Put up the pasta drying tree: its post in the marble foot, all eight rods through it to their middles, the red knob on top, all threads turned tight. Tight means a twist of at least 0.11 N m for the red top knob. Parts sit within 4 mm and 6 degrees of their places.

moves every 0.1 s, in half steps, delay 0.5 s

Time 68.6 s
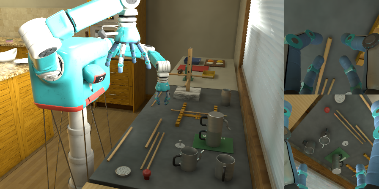C519 R488550474499600500527500596126t500427623i572500623m500572623r428500623e426525450 L530641618500600502577498564039t500526623i526500623m500474623r473500623e509579687

L499508499
L500500500
hold
hold
L499508501499500501500
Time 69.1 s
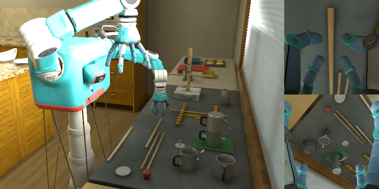C519 R488550474499600500527500596126t500427623i572500623m500572623r428500623e426525450 L526649602501600502588498547039t500526623i526500623m500474623r473500623e513587672

L499520501
L499530501499500501500
L497536500499500501500
L497536500499500501500
L499530501
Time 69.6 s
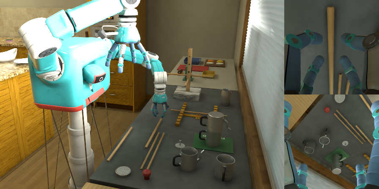C519 R488550474499600500527500596126t500427623i572500623m500572623r428500623e426525450 L526651601501600502588498547039t500526623i526500623m500474623r473500623e513587672

L499522501e499506496
L499514501
hold
L497500500
Lt500496500i496500500m500504500r504500500
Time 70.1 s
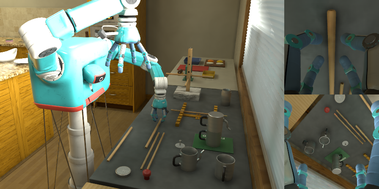C519 R488550474499600500527500596126t500427623i572500623m500572623r428500623e426525450 L526659601500600501588500547039t500526623i526500623m500474623r473500623e512592671

hold
Lt500496500
L499500501t500496500i496500500m500504500r504500500
Lt500496500i496500500m500504500r504500500
Lt500496500m500504500r504500500
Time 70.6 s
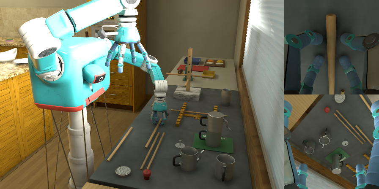C519 R488550474499600500527500596126t500427623i572500623m500572623r428500623e426525450 L526663602500600500588500547039t500526623i526500623m500474623r473500623e511593671

Lt500496500i496500500m500504500r504500500
Lt500496500i496500500m500504500r504500500
Lt500496500i496500500m500504500r504500500
Lt500495500i496500500m500504500r504500500
Lt500495500i496500500m500504500r504500500
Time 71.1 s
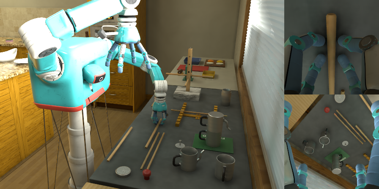C519 R488550474499600500527500596126t500427623i572500623m500572623r428500623e426525450 L526663601500600500588500547029t500521623i521500623m500479623r478500623e511593671

Lt500501500i501500500m500499500r505500500
Lt500495498i493500497m500507497r507500497
Lt500485491i479500487m500521487r520500488
Lt500476484i468500476m500532476r530500477
Lt500476483i467500474m500533474r532500474
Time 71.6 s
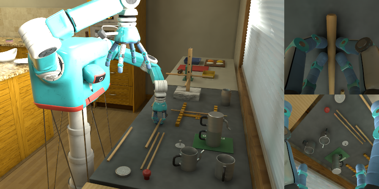C519 R488550474499600500527500596126t500427623i572500623m500572623r428500623e426525450 L526663602500600500588500547020t500517623i517500623m500483623r483500623e511593671

Li470500478m500530477r531500476
Lt500478485i470500477m500530477
hold
Lt500479486
hold
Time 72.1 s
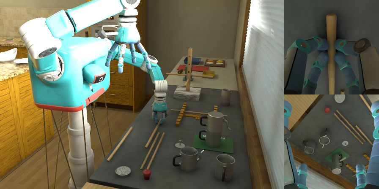C519 R488550474499600500527500596126t500427623i572500623m500572623r428500623e426525450 L526663602500600500588500547013t500513622i513500621m500487621r487500622e511593671

L499492501
L499480501
L500462500
L497450500500502500500
L500444503500508500500
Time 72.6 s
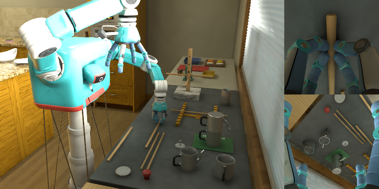C519 R488550474499600500527500596126t500427623i572500623m500572623r428500623e426525450 L526663602500600500588500547011t500512621i513500621m500487621r488500621e511593671

L506444506499516501500
L508454512500526500500
L512464516500536500500
L517472517500544500500
L518476519499548499500
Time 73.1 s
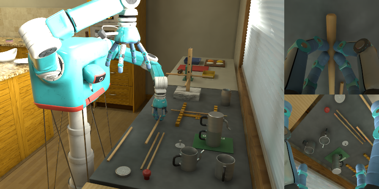C519 R488550474499600500527500596126t500427623i572500623m500572623r428500623e426525450 L525656602500600501588500547011t500512621i513500621m500487621r488500621e512590672

L516478520499550499500
L519478520500550500500
L519478520500550500500
L519478520499552499500
L518478519499552499500
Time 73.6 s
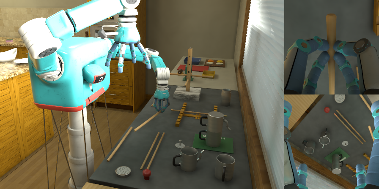C519 R488550474499600500527500596126t500427623i572500623m500572623r428500623e426525450 L529645605500600500598500520011t500512621i513500621m500487621r488500621e514582675

L518478519500550500500
L518478522500550500500
L518478522500552497500
L518480522500552497500
L518480519500550500500
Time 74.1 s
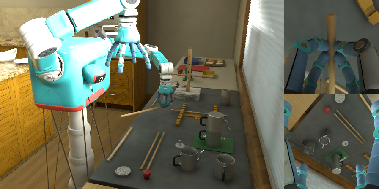C519 R488550474499600500527500596126t500427623i572500623m500572623r428500623e426525450 L534640610500600500596500472011t500512621i513500621m500487621r488500621e513576680

L518478519500550500500
L519478520500550500500
L518478522500552500500
L518478522500552500500
L516478520500552497500
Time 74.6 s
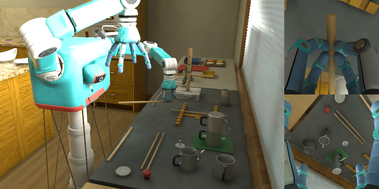C519 R488550474499600500527500596126t500427623i572500623m500572623r428500623e426525450 L540635616501600499572499430011t500512621i513500621m500487621r488500621e512572683

L518478519500550497500
L519478520500550500500
L519478520500550500500
L518478519500552500500
L516478520500552500500
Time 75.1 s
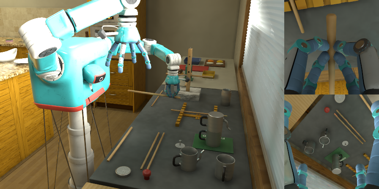C519 R488550474499600500527500596126t500427623i572500623m500572623r428500623e426525450 L545630621500600499531499405011t500512621i513500621m500487621r488500621e511568686

L518480522500550497500
L519480520500550497500
L519478520500552500500t500480487i469499476m501530476
L518478519500552500500
L516478520501550499500
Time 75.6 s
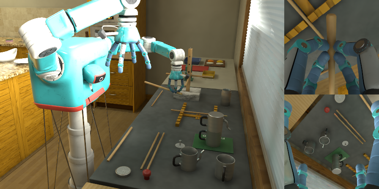C519 R488550474499600500527500596126t500427623i572500623m500572623r428500623e426525450 L551624627500600498482498402011t500512621i513500621m500487621r488500621e511565688

L518478522501550499500
L518482525500544500500
L516488529500536500500
L513494531499526499500
L510500531500516500500
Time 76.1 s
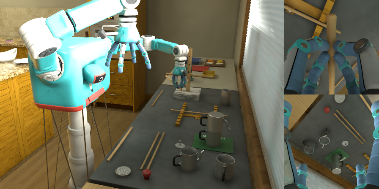C519 R488550474499600500527500596126t500427623i572500623m500572623r428500623e426525450 L556619632499600498438498421011t500512621i513500621m500487621r488500621e510562689

L508502528501508499500
L505502520
L503500511
L500498506500500500500
hold
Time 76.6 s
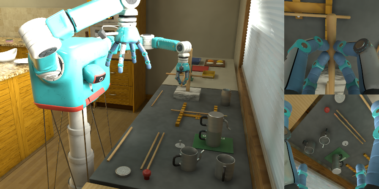C519 R488550474499600500527500596126t500427623i572500623m500572623r428500623e426525450 L561616639499600498414498450011t500512621i513500621m500488621r488500621e509561691

Li469499475m501531476r530499476
hold
L499496501
L500496506
L501498510i469499475m501531476r530499476
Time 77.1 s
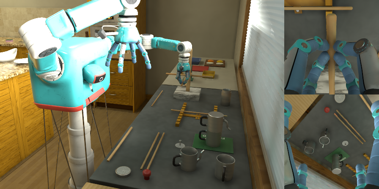C519 R488550474499600500527500596126t500427623i572500623m500572623r428500623e426525450 L563617644499600498412499453011t500512621i513500621m500488621r488500621e508561693

L503498511i469499475m501531476r530499476
L503498511i469499475m501531476r530499476
L500498511i469499475m501531476r530499476e498494504
L500496511i469499475m501531476r530499476e497494503
L503496511i469499475m501531476r530499476e497496503
L503498511i469499475m501531476r530499476
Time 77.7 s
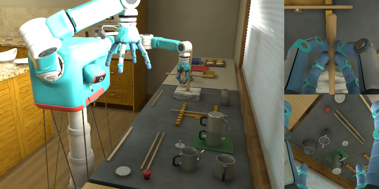C519 R488550474499600500527500596126t500427623i572500623m500572623r428500623e426525450 L563617645499600498412499453011t500512621i513500621m500488621r488500621e508561693

L503496511t500480488i469499475m501531476r530499476
L501496510i469499475m501531476r530499476
L497498500i469499475m501530476r530499476
L497498500i469499475m501530476r530499476
Lt500480487i469499475m501530476r530499476
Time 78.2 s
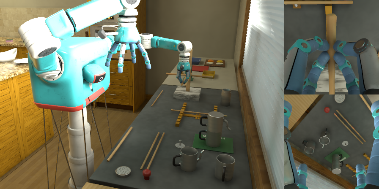C519 R488550474499600500527500596126t500427623i572500623m500572623r428500623e426525450 L564617648499600498412498453011t500512621i513500621m500488621r488500621e507560694

Li469499475m501530476r530499476
Li469499475m501530476r530499476
Li469499475m501530476r530499476
Li469499475m501530476r530499476
L497496494i469499475m501530476r530499476
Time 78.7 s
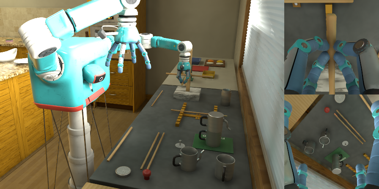C519 R488550474499600500527500596126t500427623i572500623m500572623r428500623e426525450 L564617649499600498412498453011t500512621i513500621m500488621r488500621e507560694

L495496489i469499475m501530476r530499476
L495496489i469499475m502531476r530499476
L495498491i469499475m502531476r530499476
L497498494i469499475m502531476r530499476
Li469499475m502530476r530499476
L497496500i469499475m502530476r530499476
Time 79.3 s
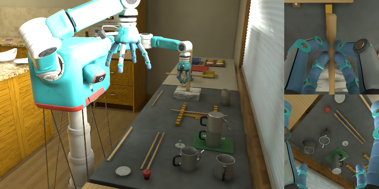C519 R488550474499600500527500596126t500427623i572500623m500572623r428500623e426525450 L564617649499600498412498453011t500512621i513500621m500488621r488500621e507560694

Li469499475m502530476r530499476
Li469499475m502530476r530499476
Li469499475m502530476r530499476
Li469499475m502530476r530499476
Li469499475m502530476r530499476
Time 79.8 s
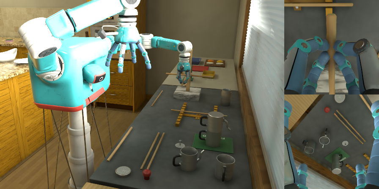C519 R488550474499600500527500596126t500427623i572500623m500572623r428500623e426525450 L564617646499600498412499453011t500512621i513500621m500488621r488500621e507560693

Li469499475m502530476r530499476
L501498504i469499475m502530476r530499476
L503498509i469499475m502530476r530499476
L503498511i469499475m502530476r530499476
L501498513i469499475m502530476r530499476
L501496513i469499475m502530476r530499476
L503496511i469499474m502530476r530499476
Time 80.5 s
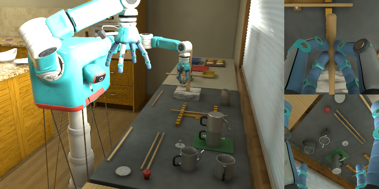C519 R488550474499600500527500596126t500427623i572500623m500572623r428500623e426525450 L564617646499600498412498453011t500512621i513500621m500488621r488500621e507560693

L501498510i469499474m502530476r530499476
L501498510i469499474m502530476r530499476
Li469499474m502530476r530499476
Li469499474m502530476r530499476
Li469499474m502530476r530499476
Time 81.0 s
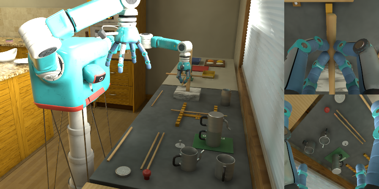C519 R488550474499600500527500596126t500427623i572500623m500572623r428500623e426525450 L565617650499600498412498453011t500512621i513500621m500488621r488500621e507560694

Li469499474m502530476r530499476
Lt501481488i470499476m502529478r529499478
L500496506t501486492i476499483m502523485r523499484
L501494513t501490495i481499488m502518490r518499489
L504494524t501493497i484499491m502514492r514499492
L508494537t500495498i487499493m502512494r511499494
L511496550t500496498i488499494m502510495r509499495
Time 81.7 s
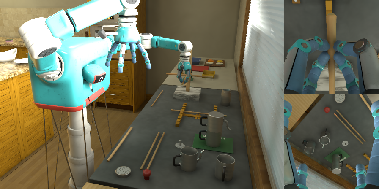C519 R488550474499600500527500596126t500427623i572500623m500572623r428500623e426525450 L565617651499600498412498453011t500512621i513500621m500488621r488500621e506560695

L514496558i490499494m502509496r508499496
L518498563t500497498i491499495m502508496r507499496
L520498564i491499496m502507497r506499497
L518498566t500497499i492499496m502507497r506499497
L518498566i492499496m502506497r506499497
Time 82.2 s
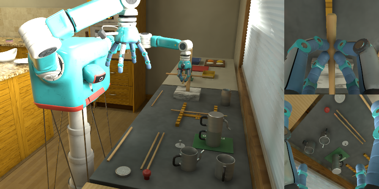C519 R488550474499600500527500596126t500427623i572500623m500572623r428500623e426525450 L567617657499600498412498453013t500513622i513500622m500487622r487500622e505560696

L518498566i493499496m502506497r505499498
L518498566i493499496m502506497r505499498
L515500557i493499496m502506497r505499498
L513498548501500499500i493499496m502506497
L509498536i493499497m502506498r505499498
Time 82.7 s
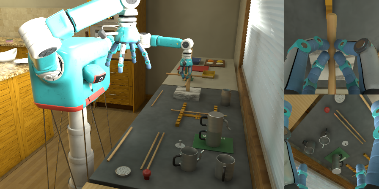C519 R488550474499600500527500596126t500427623i572500623m500572623r428500623e426525450 L572617675499600498412498453014t500514623i513500622m500487622r486500622e504560699

L505498523i493499497m502505498r505499498
L501498513i493499497m502505498r505499498
Li493499496m502506497
Lm502506497
L499496501m502505497
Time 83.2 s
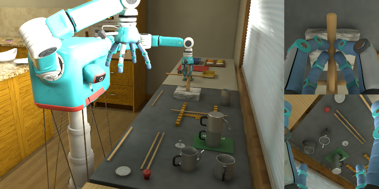C519 R488550474499600500527500596126t500427623i572500623m500572623r428500623e426525450 L577617690499600498412498453014t500514623i513500622m500487622r486500622e504561698

Lm502505497
Lt500497499i494500497m502504498r504500498
Lt500499499i498500499m501502499r502500499
Lt500501500i501500500m500499500r499500500
Lt500502500i502500500m500498500r498500500
Lt500503500i503500500m500497500r497500500
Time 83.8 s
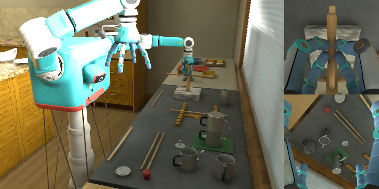C519 R488550474499600500527500596126t500427623i572500623m500572623r428500623e426525450 L578617693499600498412499453014t500514623i513500622m500487622r486500622e505561697

Lt500505500i503500500m500496500r496500500
Li504500501m500496501r496500501
Lm500496501
Lt500503500i505500501m500495501r496500501
L499488501t500504501i506500501m500494501r495500501
L497476500t500504500
